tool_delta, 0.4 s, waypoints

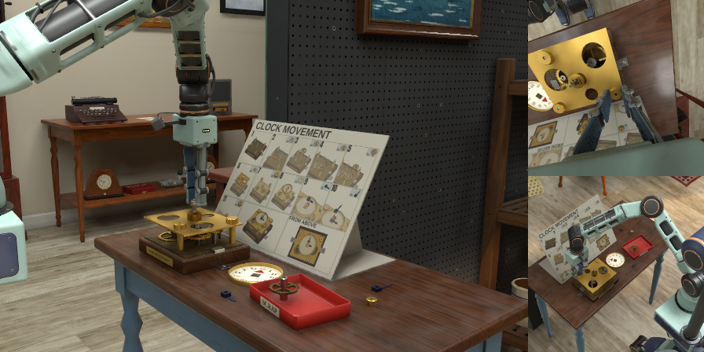R -150 286 1227, 0 100 2, -61 -1 80, 24. Base. Camera 395, 0 19 98, 100 -1 0

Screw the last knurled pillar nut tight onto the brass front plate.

R501502501500500500495 B500500500
